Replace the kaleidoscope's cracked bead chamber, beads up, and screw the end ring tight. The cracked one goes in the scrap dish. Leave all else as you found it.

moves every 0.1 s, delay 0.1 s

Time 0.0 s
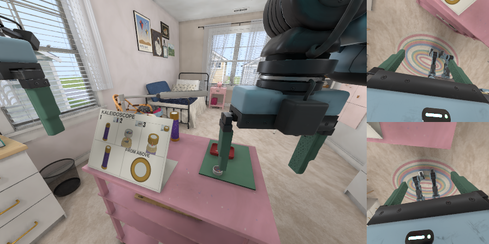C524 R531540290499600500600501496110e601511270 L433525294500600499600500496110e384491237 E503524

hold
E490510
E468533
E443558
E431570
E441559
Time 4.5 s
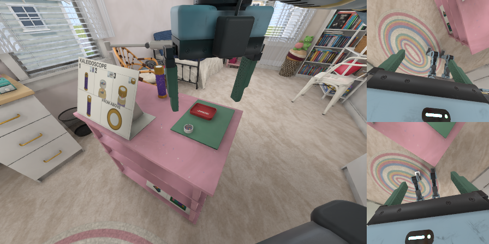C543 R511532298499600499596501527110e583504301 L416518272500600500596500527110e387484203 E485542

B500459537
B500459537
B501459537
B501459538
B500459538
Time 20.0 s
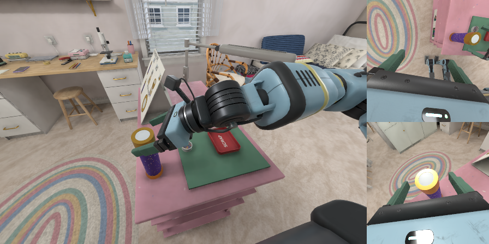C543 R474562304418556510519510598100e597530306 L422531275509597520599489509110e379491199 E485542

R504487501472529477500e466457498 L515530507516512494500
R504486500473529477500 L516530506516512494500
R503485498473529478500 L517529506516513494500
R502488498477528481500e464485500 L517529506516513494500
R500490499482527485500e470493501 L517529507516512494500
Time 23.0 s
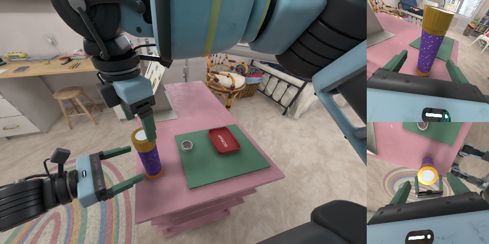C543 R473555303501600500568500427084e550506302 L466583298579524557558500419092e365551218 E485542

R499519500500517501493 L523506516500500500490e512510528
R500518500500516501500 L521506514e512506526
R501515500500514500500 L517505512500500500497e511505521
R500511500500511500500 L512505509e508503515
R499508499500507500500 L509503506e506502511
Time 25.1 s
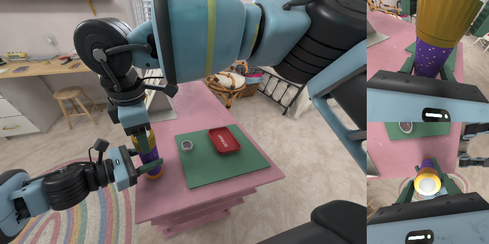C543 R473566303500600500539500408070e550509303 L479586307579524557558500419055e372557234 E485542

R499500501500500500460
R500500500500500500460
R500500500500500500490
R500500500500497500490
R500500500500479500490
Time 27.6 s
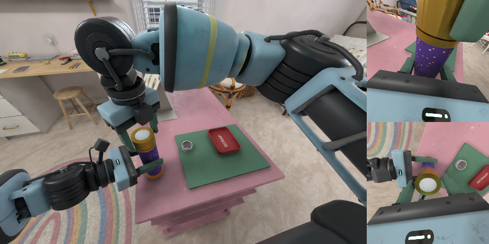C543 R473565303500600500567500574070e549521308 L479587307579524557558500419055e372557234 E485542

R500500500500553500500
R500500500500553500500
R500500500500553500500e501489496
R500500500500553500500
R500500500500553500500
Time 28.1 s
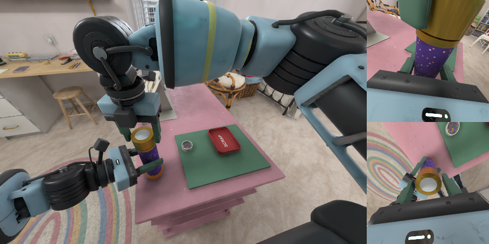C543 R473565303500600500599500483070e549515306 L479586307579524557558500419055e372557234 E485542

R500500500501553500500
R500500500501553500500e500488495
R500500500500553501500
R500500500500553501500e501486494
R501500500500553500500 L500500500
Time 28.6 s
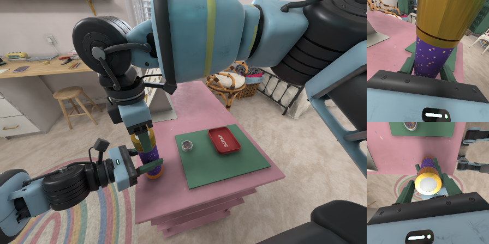C543 R473565303500600500540500408070e550509304 L479586307579524557558500419055e372557234 E485542

R500500500500553500500
R500501500501553500500e498486492
R500500500501553500500
R500499499500553500500
R500500500500553500500e497486490
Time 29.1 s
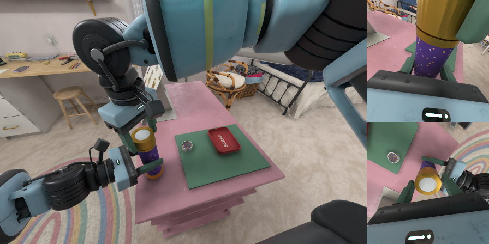C543 R473565303500600500444500417070e549502300 L479587307579524557558500419055e372557235 E485542

R500500500501553500500
R500500500501553500500
R500500500500552500500e499494496
R500500500500551500500e500500500
R500500500500551500500e501500500
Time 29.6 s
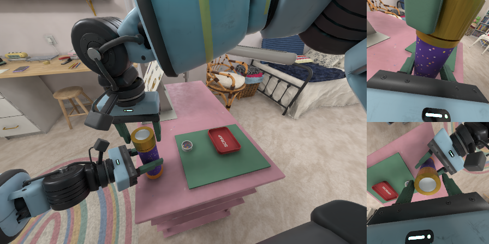C543 R473565303500600500400500501070e548496295 L479587307579524557558500419055e372557234 E485542

R500500500501551500500e501500500
R500500500501551500500
R500500500500551500460
R500499500500535500460e499495496
R500500500500513500460
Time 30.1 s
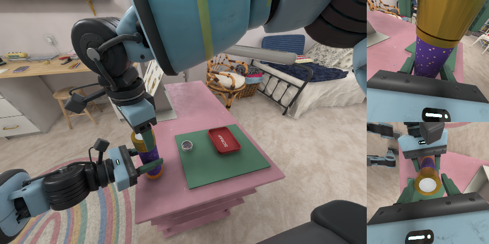C543 R473565303500600500441500581059e547493293 L479586307579524557558500419055e372557234 E485542

R500500500500502500490e502505504
R500500500500500500490
R500500500500500500490
hold
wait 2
R500500500500477500500e505521516
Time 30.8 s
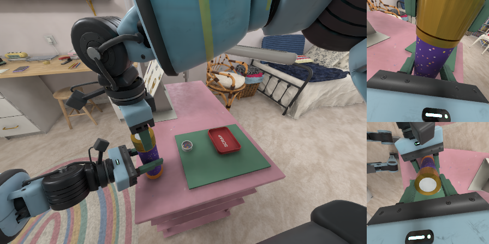C543 R473565303500600500445500584057e547494294 L479586307579524557558500419055e372557234 E485542

R500500500500455500500e508541528
R500500501499448500500
R500500501499447500500
R499499500500447500500
R500499500499447500500
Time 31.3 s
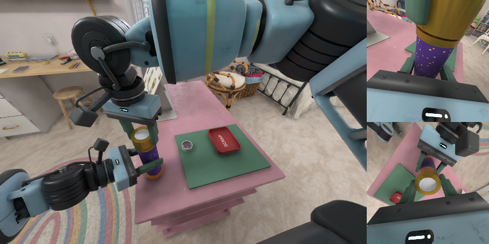C543 R473565303500600500401500516057e550507303 L479586307579524557558500419055e372557234 E485542

R500499500499447500500
R500499500499447500500
R500499500500447500500
R499499500500447500500
R500499500499447499500e500503501
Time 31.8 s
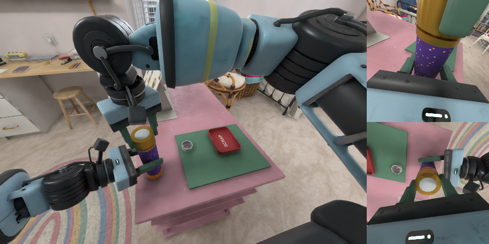C543 R473565303500600500432500426057e550514306 L479586307579524557558500419055e372557234 E485542

R500499500499447499500
R500499500500447500500
R500500500500447500500
R500499500500447500500
R500499500500446499500e497505501
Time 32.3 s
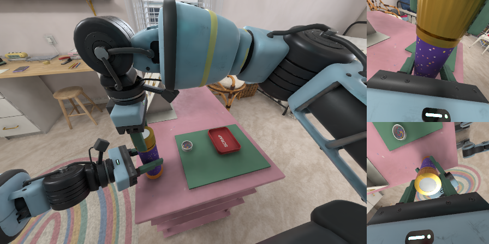C543 R473565303500600500525500403057e549519307 L479587307579524557558500419055e372557234 E485542

R500499500500446499500
R499499500499447499500
R500499500499447500500
R500499500500447500500
R500499500500447500500
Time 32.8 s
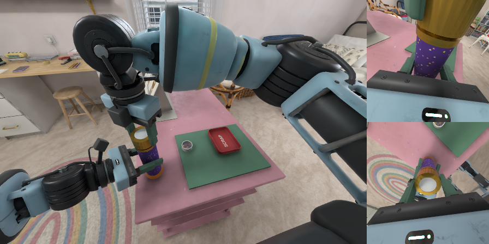C543 R473565303500600500595500469057e549523308 L479586307579524557558500419055e372557234 E485542

R500499500500447499500
R500499500500447499500e498503500
R500499500500447499500e500492498
R500499500500447499500
R500499500500447499500e500500500
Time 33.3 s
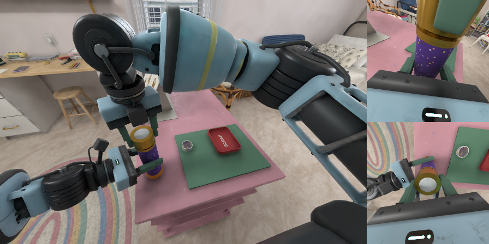C543 R473564303500600500578500563057e548524308 L479586307579524557558500419055e372557234 E485542

R500499500500446499500
R500499500500450500500
R500500500500469500500
R500499501500492500512
R500499500500520500500
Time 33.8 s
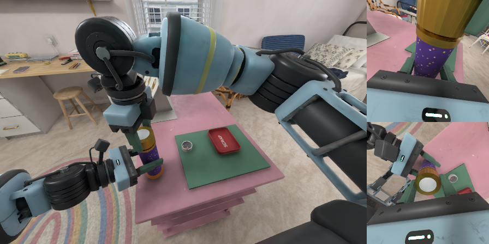C543 R473565303500600500512500599057e548527309 L479587308579524557558500419055e372558234 E485542

R500499500501543500500
R500500500501552500500e501491498
R500501500500553500500
R500500500500553500500
R500500500500553500500e503491498
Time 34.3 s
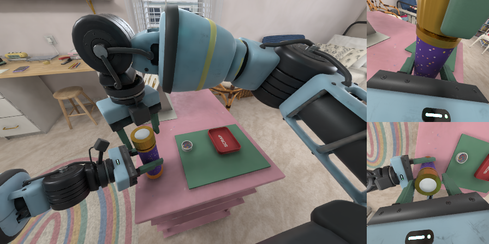C543 R473565303500600500580500559069e548524308 L479586307579524557558500419055e372557235 E485542

R500500500500553501500
R500500500500553501500
R500500500500553500500
R500500500500553500500e500490497
R500500500500553500500
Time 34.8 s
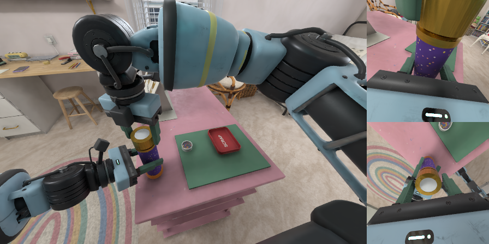C543 R473565303500600500597500474069e549520307 L479587307579524557558500419055e372557234 E485542

R500500500500553500500
R500500500501553500500e502488496
R500500500501553500500
R500500500500553501500
R500500500500553501500
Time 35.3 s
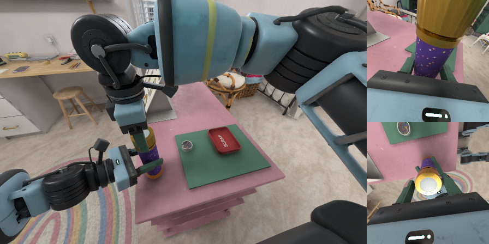C543 R473565303500600500521500402069e549514306 L479586307579524557558500419055e372557234 E485542

R500500500500553500500e500488495
R500500499500553500500
R500500500501553500500
R500500500501553500500e499486493
R500500500500553500500
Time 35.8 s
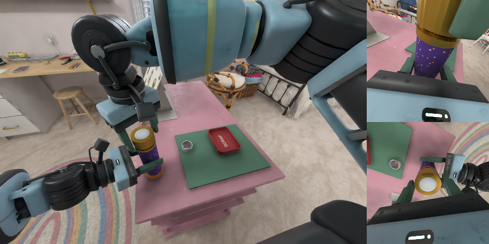C543 R473565303500600500429500429069e550508303 L479586307579524557558500419055e372557234 E485542

R500499500500553500500
R500500500500553500500
R500500500501553500500e498485491
R501500500501553500500
R500500500500553500500
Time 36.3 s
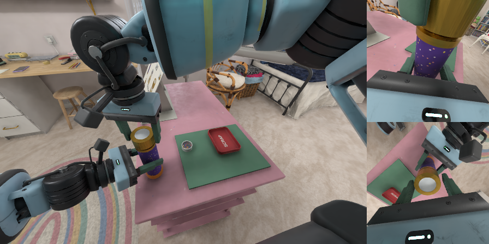C543 R473565303500600500402500521069e549501299 L479587307579524557558500419055e372557234 E485542

R500500500500553500500e496485488
R500500500501550500460
R500500500501531500460
R500500500500510500460e501502502
R500500501500501500460
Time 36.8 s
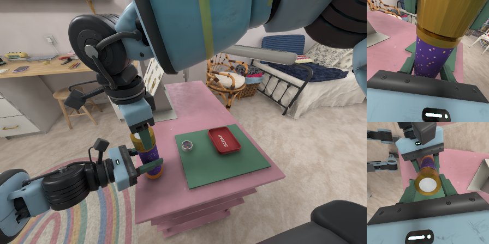C543 R473564303500600500445500583058e547494294 L479586307579524557558500419055e372557234 E485542

R500500501500500500490
R500500500500500500490
R500500500500499500490
hold
R500500500500500500500
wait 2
R500500500500478500500e505522516
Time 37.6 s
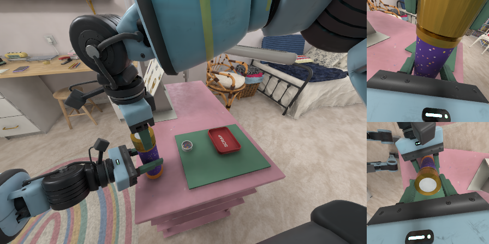C543 R473564303500600500444500583057e548495295 L479586307579524557558500419055e372557234 E485542

R499499500499455500500e508542528
R500499501499447500500
R500499501499447500500
R500499500499448500500
R500499500499447500500
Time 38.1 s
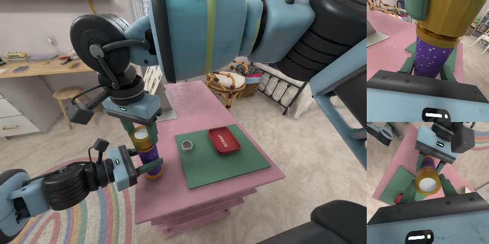C543 R473564303500600500403500526057e549508303 L479586307579524557558500419055e372557234 E485542

R500499500499447500500
R500499500500447500500
R499499499500447500500
R500499500499447499500e499509503
R500499500499447499500e498504501
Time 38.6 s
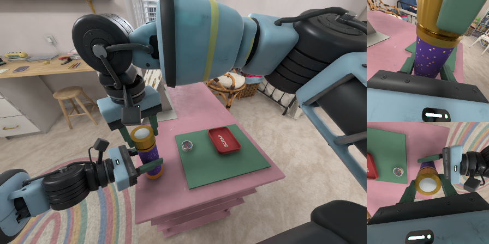C543 R473564303500600501426500433057e550515306 L479586307579524557558500419055e372557234 E485542

R500499500499447499500
R500499500500447499500
R500499500500446499500
R500499500500446499500
R500499500500447499500e498505501
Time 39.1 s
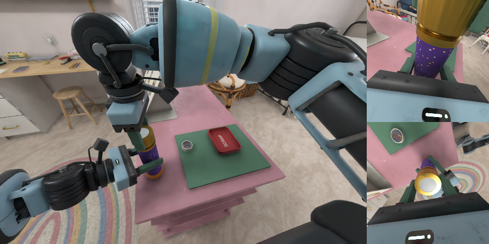C543 R473564303500600500516500401057e549519307 L479586307579524557558500419055e372557234 E485542

R500499500500447499500
R500499500500447499500
R500499500500447500500
R500499500500447500500
R500499500500447499500
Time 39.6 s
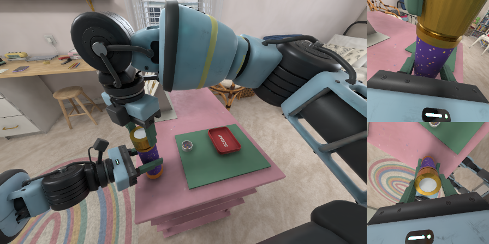C543 R473564303500600500592500460057e548523308 L479586307579524557558500419055e372557234 E485542

R500499500500447499500e499501500
R500499501500447500500e502490498
R500499501500446500500
R500499500500447500500
R499498500500447500500
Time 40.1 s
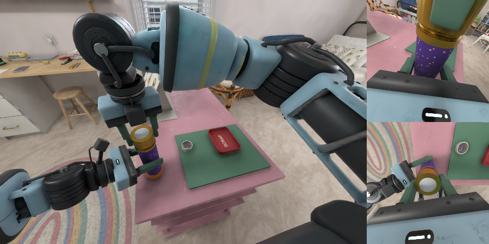C543 R473564303500600500583500555057e548524308 L479586308579524557558500419055e372557235 E485542

R499498500500447500500
R500499500500450500500
R500499500500469500500
R500499500501492500512
R500499500501520500500e500493500
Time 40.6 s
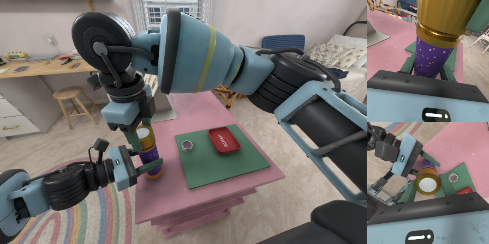C543 R473564303500600500515500599057e547528309 L479586307579524557558500419055e372557234 E485542

R500499500500542500500
R500500500500552500500
R500501500500553501500
R500500500500553501500e502490498
R500500500500553500500
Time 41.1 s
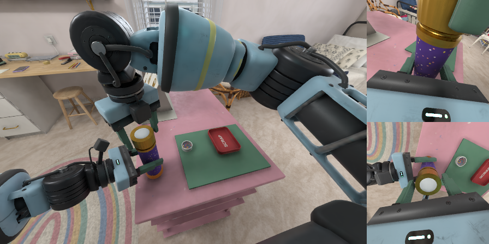C543 R473564303500600500574500568069e548525308 L479587307579524557558500419055e372557234 E485542

R500500500500553500500
R500500500500553500500
R500500500500553500500
R500500500500553500500
R500500500501553500500e502489497
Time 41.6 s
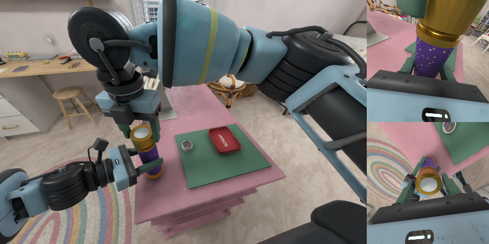C543 R473563303500600500597500475069e549519307 L479586307579524557558500419055e372556234 E485542

R500500500501553500500
R500500500500553501500
R500500500500553501500
R500500500501553500500e502486495
R500500500500553500500
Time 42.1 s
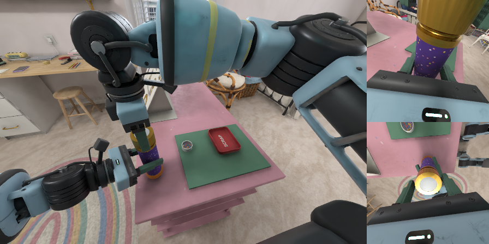C543 R473564303500600500531500405069e549515306 L479586307579524557558500419055e372557234 E485542

R500499500500553500500
R501500500500553500500
R500500500501553500500
R500500500501553500500e500487494
R500500500500553500500
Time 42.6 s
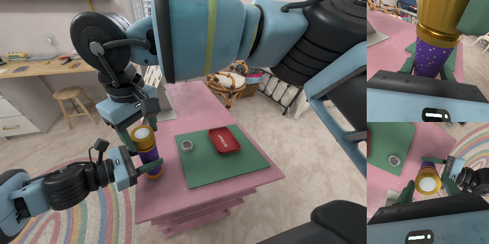C543 R473564303500600500437500422069e550509303 L479587307579524557558500419055e372557234 E485542

R500500500500554501500
R500500500501554500500e499486492
R500500500501553500500
R500500500500553500500
R500500500500553500500e498485490
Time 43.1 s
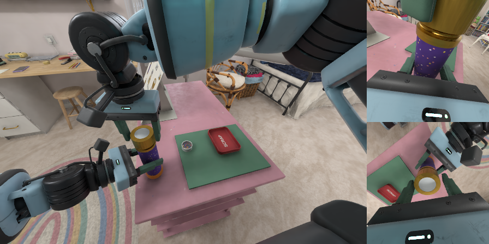C543 R473564303500600500401500511069e549502300 L479587307579524557558500419055e372557234 E485542

R500500500500553500500
R500500500501549500460
R500500500500530500460
R500500500500510500460
R500500500500501500490e501503502
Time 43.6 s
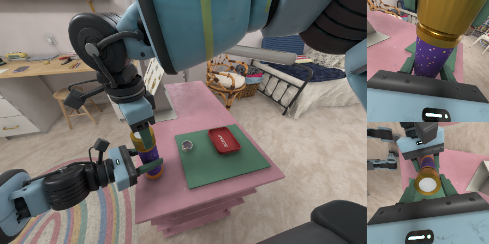C543 R473564303500600500443500582057e548495295 L479587307579524557558500419055e372557234 E485542

R500500500500500500490
R500500500500500500490
hold
hold
hold
R500499500500477500500e504521515
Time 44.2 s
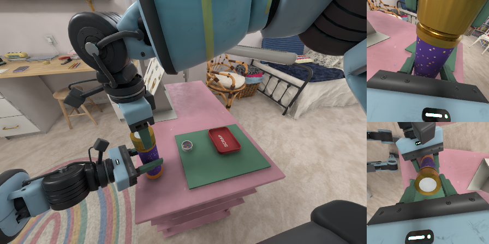C543 R473564303500600500444500583057e548496295 L479586307579524557558500419055e372557234 E485542

R500499500500455500500e506533522
R500500501499448500500
R500499500499448500500
R499499500499447500500
R499499500499447500500
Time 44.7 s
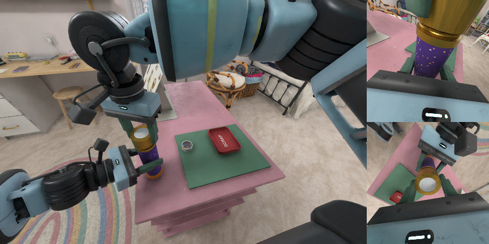C543 R473564303500600501401500516057e550507302 L479586307579524557558500419055e372557234 E485542

R500499500499447500500
R500499500499447500500
R500498500499447500500
R500498500499447499500e499508503
R500499500499447499500e500503501
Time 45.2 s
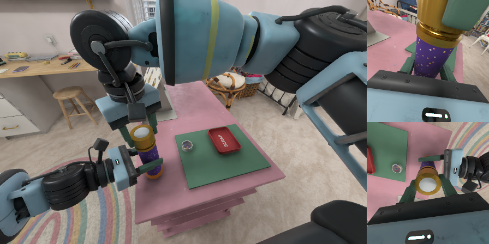C543 R473564303500600500433500426057e550514305 L479586307579524557558499419055e372557234 E485542

R500499499500447499500
R500499499500446499500
R500498500499446499500e499507502
R500498500499447499500
R500498500500447499500
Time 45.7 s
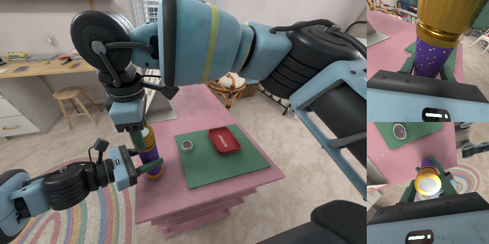C543 R473564303500600500526500404057e549518307 L479586307579524557558499419055e372557234 E485542

R500498500500447499500
R500498500500447499500
R500498500500447499500
R500498500500447499500e498504501
R500498501500447499500
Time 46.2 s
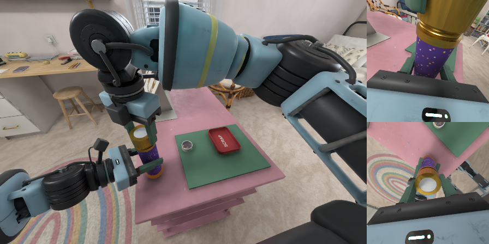C543 R473563303500600500595500470057e548523308 L479586307579524557558500419055e372557234 E485542

R500498501500447500500
R500498501500447500500e500496499
R500498500500447500500e501491498
R500497500501447500500
R500497500501446500500
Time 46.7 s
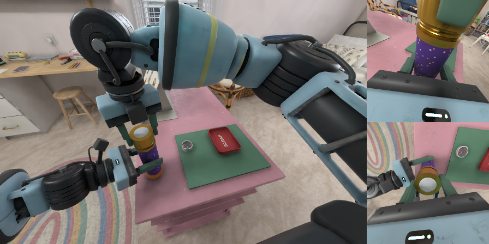C543 R473563303500600499583500555057e548523308 L479586307579524557558500419055e372557234 E485542

R500498501500446500500
R499498501500451500500
R499499500500469500500
R500500500
hold
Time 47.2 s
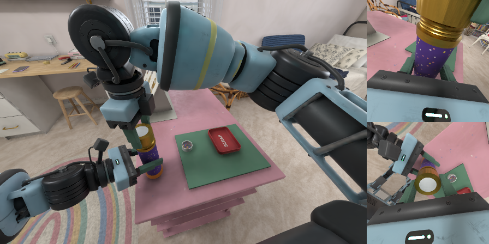C543 R473563303500600500511500599057e547526309 L479586307579524557558500419055e372557234 E485542

hold
R500490500
R501479500
R507476500e505484497
R515480500e515479497
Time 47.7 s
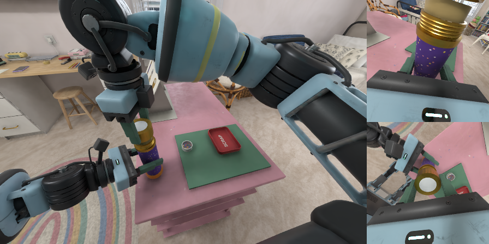C543 R473557303500600500511500599057e547524308 L479586307579524557558500419055e372557234 E485542

R530487500500503500500e531482500
R544494500500506500500e544490502
R552497500500508500500
R555500500500509499500
R555505500500509499500
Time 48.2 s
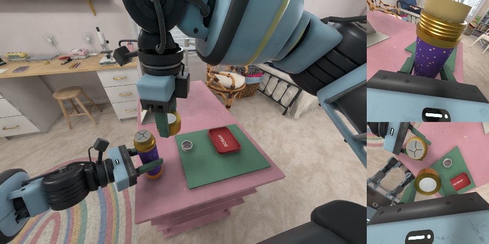C543 R494552303500600501520499598057e565517308 L479586307579524557558500419055e372557234 E485542

R552512500499509500500
R542526500499508500500e545517495
R531539501499508499500e535521496
R517548500500508499500e521523499
R507553500500509500500e511527501
